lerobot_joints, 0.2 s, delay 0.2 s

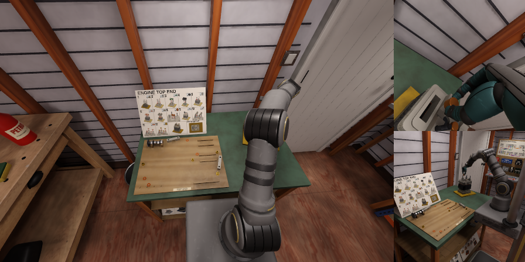R joints 1 37 -41 78 46 42 -38, 573 -247 248, 0 0 -100, 95 -31 0, 4, tips 13 27 104, 13 50 106, 6 37 53. Torso joints 576. Base. Camera 17 153 745, 65 -4 -76, -6 -100 0
{"j1.pos": 1.2, "j2.pos": 36.8, "j3.pos": -41.1, "j4.pos": 78.0, "j5.pos": 46.4, "j6.pos": 42.1, "j7.pos": -37.6, "grip.pos": 5, "thumb_x.pos": 12.5, "thumb_y.pos": 26.8, "thumb_z.pos": 104.5, "index_x.pos": 13.0, "index_y.pos": 50.4, "index_z.pos": 105.5, "middle_x.pos": 5.8, "middle_y.pos": 36.9, "middle_z.pos": 53.2, "t1.pos": 576.5, "forward.pos": 0.0, "left.pos": 0.0, "turn_left.pos": 0.0}

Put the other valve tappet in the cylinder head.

{"j1.pos": 8.8, "j2.pos": 41.7, "j3.pos": -40.7, "j4.pos": 69.7, "j5.pos": 50.8, "j6.pos": 47.4, "j7.pos": -42.4, "grip.pos": 0, "thumb_x.pos": 13.8, "thumb_y.pos": 41.3, "thumb_z.pos": 99.7, "index_x.pos": 15.4, "index_y.pos": 36.2, "index_z.pos": 100.5, "middle_x.pos": 5.7, "middle_y.pos": 36.9, "middle_z.pos": 53.1, "t1.pos": 577.3, "forward.pos": 0.1, "left.pos": -0.1, "turn_left.pos": 0.0}
